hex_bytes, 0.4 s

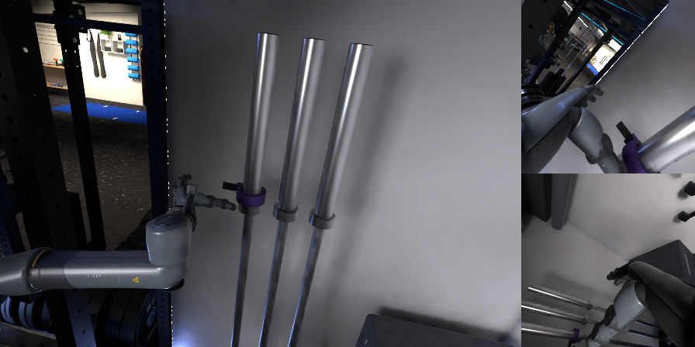R 119 185 49, -17 4 98, 95 28 15, 96, tips 17 -13 122, 29 106 124, 6 107 125, -18 107 121. L -85 344 629, 64 17 75, 76 -2 -64, 96, tips 17 37 106, 32 -130 106, 6 -131 107, -21 -131 104. Camera 1983, 4 40 91, 99 -11 0

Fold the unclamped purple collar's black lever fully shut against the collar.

8008007FF8008008000008008008008008008008008008008008008007F981B86A800800800000800800800800800800800800800800800800
